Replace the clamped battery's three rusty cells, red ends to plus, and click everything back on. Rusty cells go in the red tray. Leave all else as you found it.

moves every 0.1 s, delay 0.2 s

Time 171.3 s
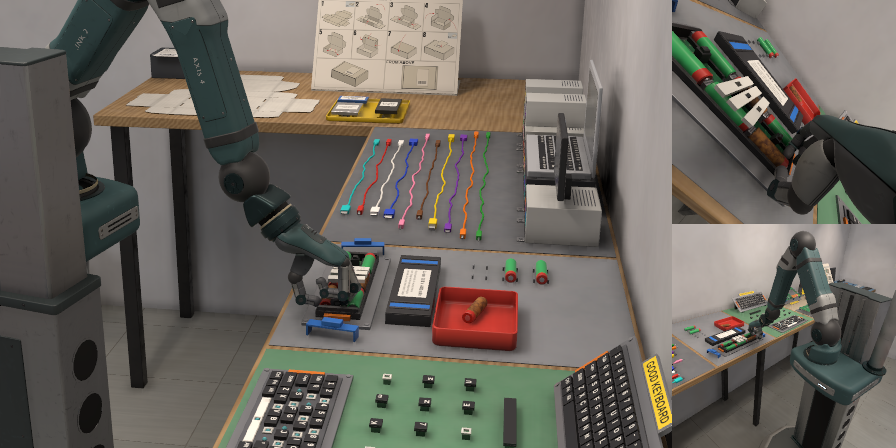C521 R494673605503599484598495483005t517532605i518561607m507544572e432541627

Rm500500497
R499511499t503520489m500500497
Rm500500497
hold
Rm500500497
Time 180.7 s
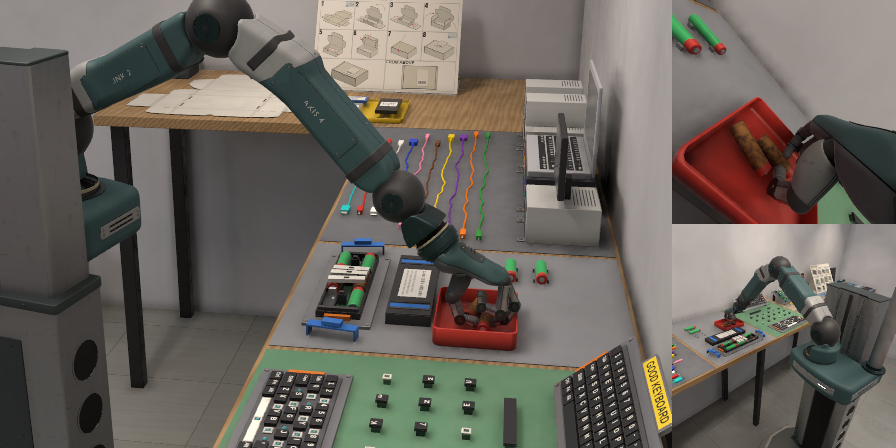C521 R553674591507599486598491482007t518531607i518561608m506545563e457567621

R501472503t500498500i500504500m500499504
R502461508501500500500i500502500m500499506
R507462522503500501500t499500499
R512472537505499501500m500500506
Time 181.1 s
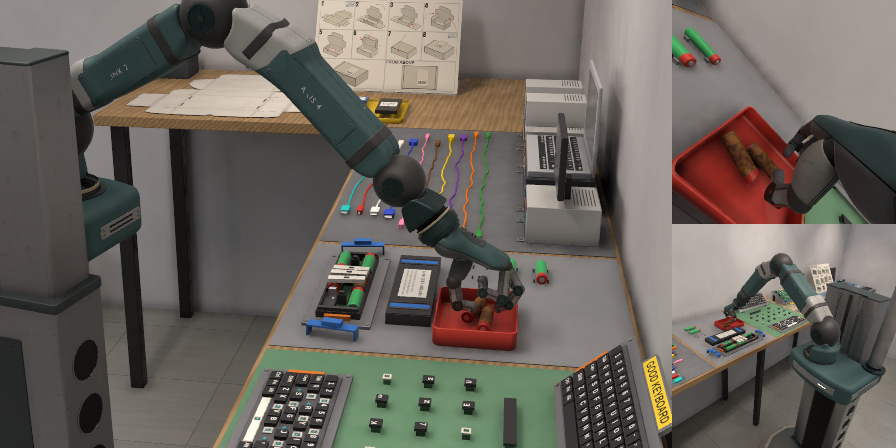C521 R553666592507599487598490482013t518527607i518566608m506545565e455564622

R517485548507499502500m500500505
R519495554507499502500m500499505
R520500556507499502500
R520501557507499502500
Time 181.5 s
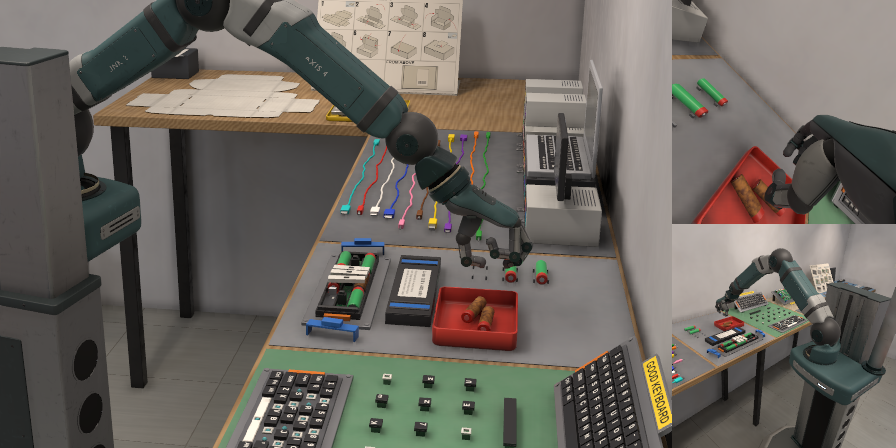C521 R558656607505600494598494482013t517527606i518566608m506544572e453559628

R519500556507499502500
R518502554507499502500
R515511545505500502500
R511521533504500501500
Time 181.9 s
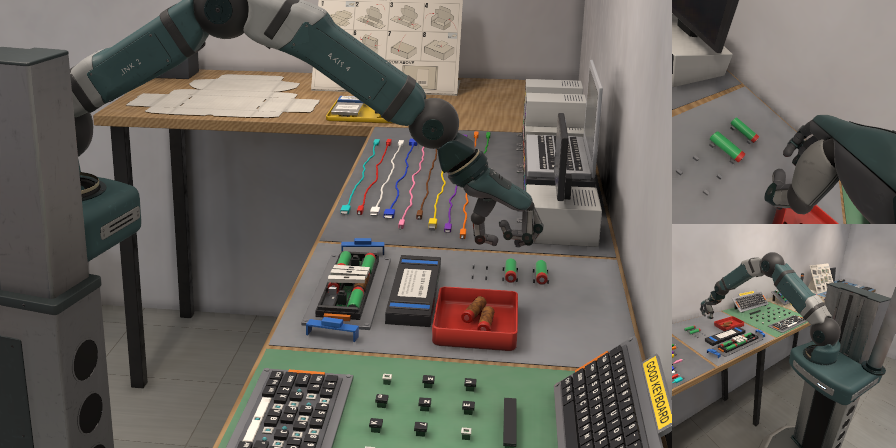C521 R566656630502600504599498484012t517527606i518566608m506543574e457563636

R505523518
R502518507
R500510501
R500504500500500500500
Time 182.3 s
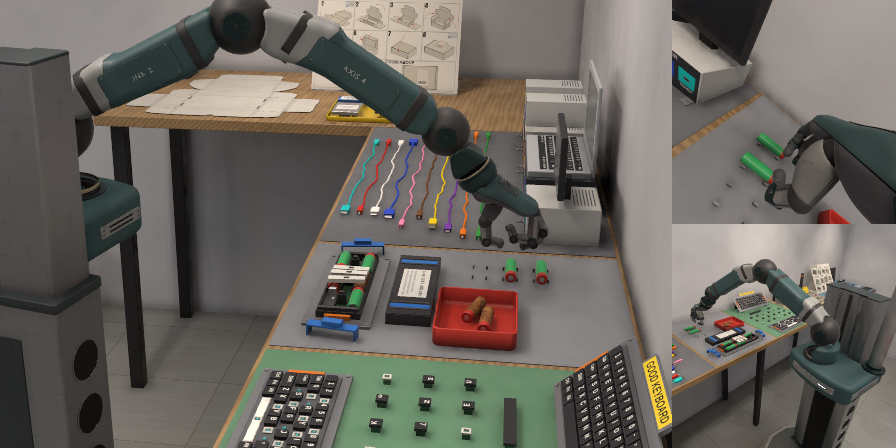C521 R570664641501600509599501484012t517527606i518566608m506543574e462569641

hold
hold
hold
R500506501
R500512501
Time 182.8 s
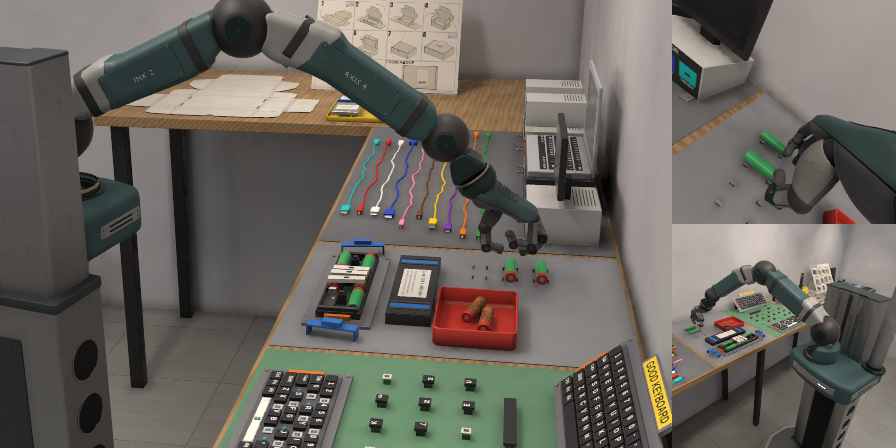C521 R570666641501600509599501484012t517527606i518566608m506543574e463571641

R500517501
R500518500
R499517500
R500514500
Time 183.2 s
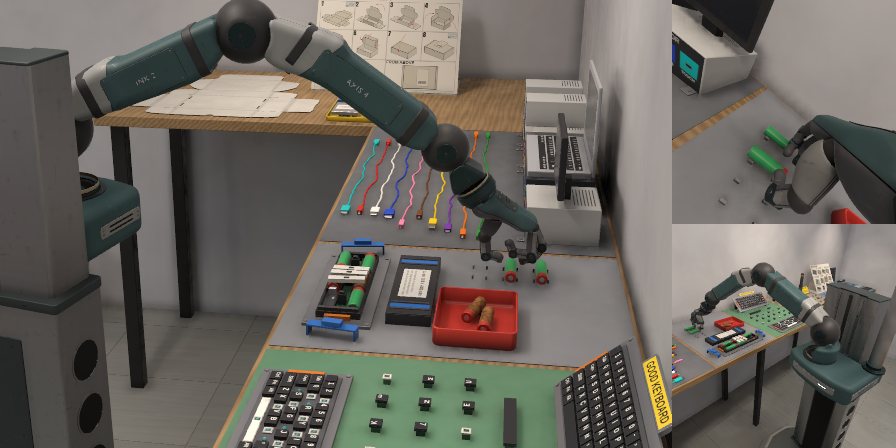C521 R570672642501600509599501484012t517527606i518566608m506543574e465574641

R500508500
R500503500
hold
hold
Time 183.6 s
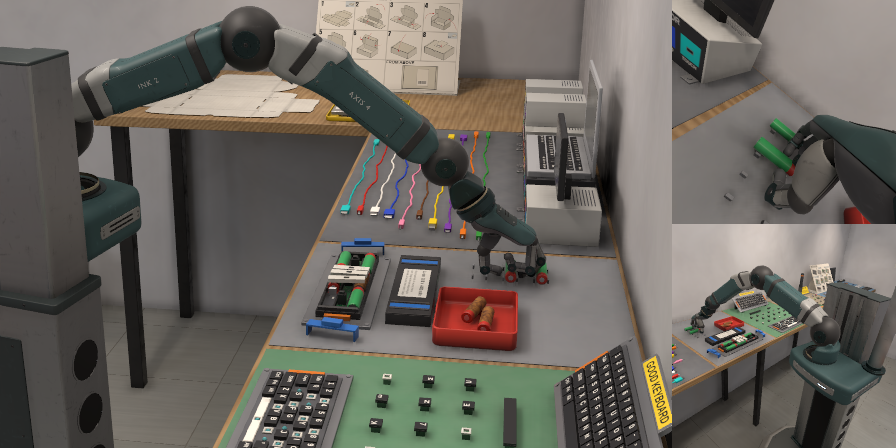C521 R570676642501600509599501484012t517527606i518566608m506543574e466576641

Rt500505500i500494499
hold
hold
Ri500495500
Rt500497500i500499500
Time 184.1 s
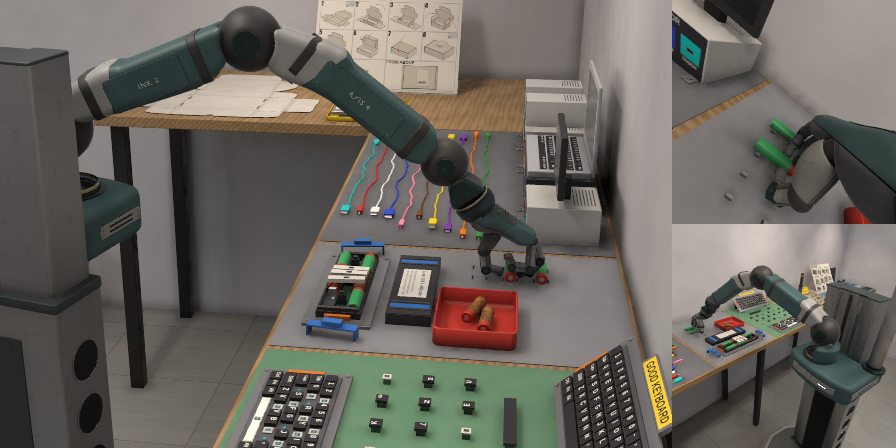C521 R570676642501600509599501484008t517530606i518563608m506543574e465576641

Rt501506497i502492496m500500499
Rt502515492i504485490m500500497
Rt503521488i505480486
Rm500500497
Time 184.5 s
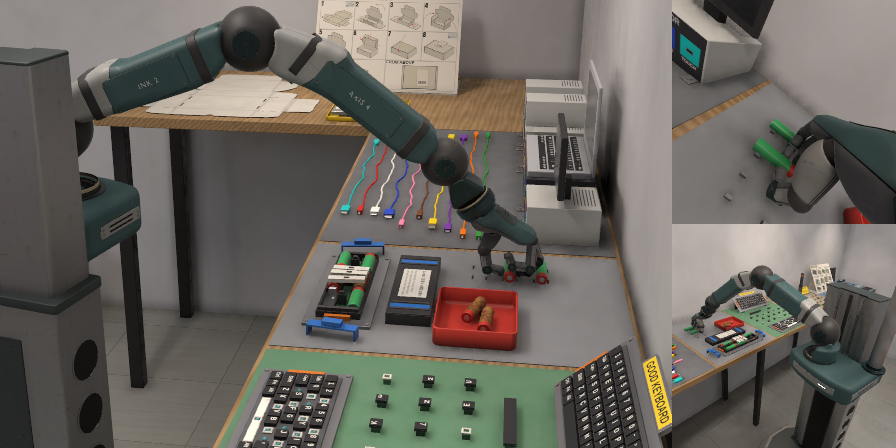C521 R570675641501600509599501484006t518531606i518561608m506543574e465576641

Rt502522488i505478486m500500497
Rm500500497
Rt502521487m500500497
Ri505478484m500500497
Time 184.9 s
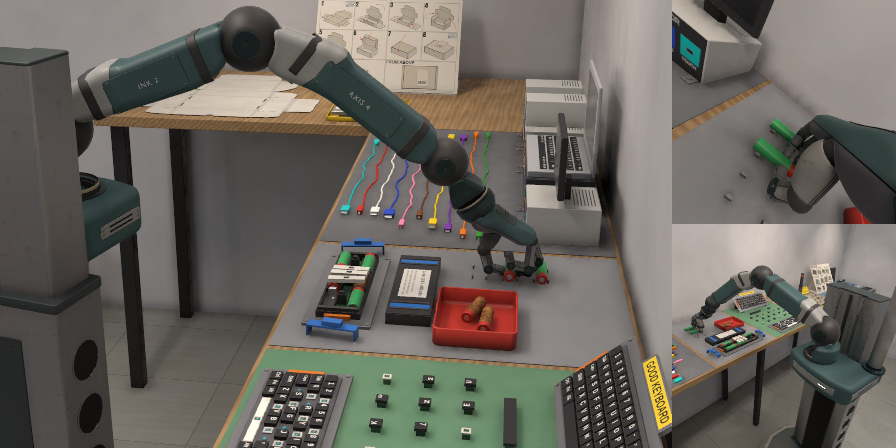C521 R570675642501600509599501484004t518533606i518561608m506543569e465576641

R499500500
R499495500m500500497
R500489500
R500480500
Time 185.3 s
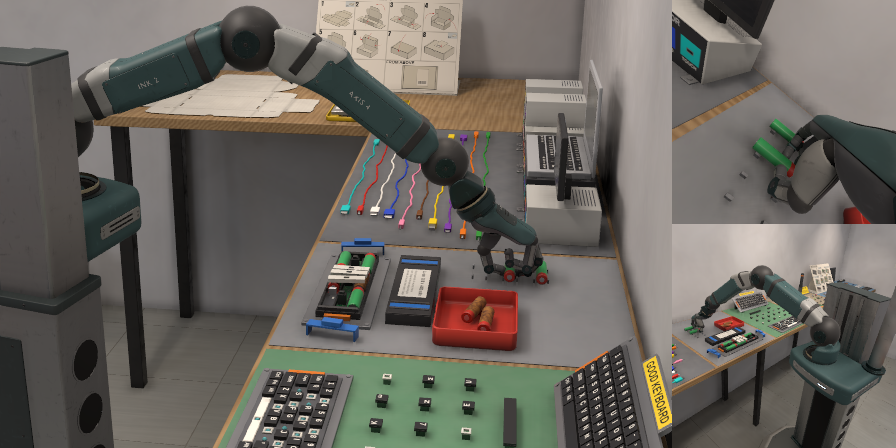C521 R570675642501600509599501484004t518533606i518561608m506543566e465576641

R499473499t502521486i505478484m500501498
R494464497
R486458494499499500500
R471466488497498500500
